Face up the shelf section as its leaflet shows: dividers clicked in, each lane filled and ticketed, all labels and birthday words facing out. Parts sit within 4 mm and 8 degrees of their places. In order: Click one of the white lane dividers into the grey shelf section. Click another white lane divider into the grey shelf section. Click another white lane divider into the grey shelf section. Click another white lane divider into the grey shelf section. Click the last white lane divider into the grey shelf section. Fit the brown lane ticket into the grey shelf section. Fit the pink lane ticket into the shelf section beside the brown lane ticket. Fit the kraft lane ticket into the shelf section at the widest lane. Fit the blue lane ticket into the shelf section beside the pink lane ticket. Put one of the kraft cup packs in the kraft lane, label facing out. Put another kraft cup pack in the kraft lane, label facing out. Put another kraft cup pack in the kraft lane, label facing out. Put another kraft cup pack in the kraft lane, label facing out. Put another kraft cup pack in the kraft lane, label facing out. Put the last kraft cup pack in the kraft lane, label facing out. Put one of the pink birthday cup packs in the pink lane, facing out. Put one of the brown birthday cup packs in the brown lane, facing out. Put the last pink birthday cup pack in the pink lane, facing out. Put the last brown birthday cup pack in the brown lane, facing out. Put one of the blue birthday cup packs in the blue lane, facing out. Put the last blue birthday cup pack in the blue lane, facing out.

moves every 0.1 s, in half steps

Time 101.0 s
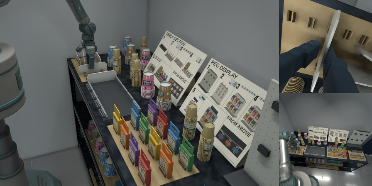C531 R428681626500600500460500592013e392535590

hold
hold
R499498498500500500487
hold
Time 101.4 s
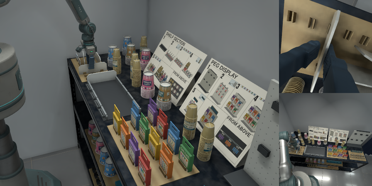C531 R428681626500600500460500592007e392535590

hold
hold
hold
hold
R500488498
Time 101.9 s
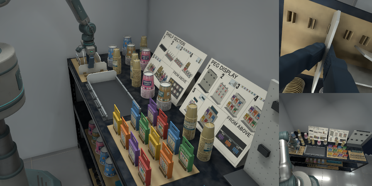C531 R428681626500600500461500592003e392535590

R500474498
R499450498
R497424497
R499416498
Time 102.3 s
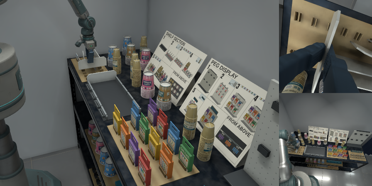C531 R428670626500600501460500592003e390528588

R499432498
R499460498
hold
R499494498
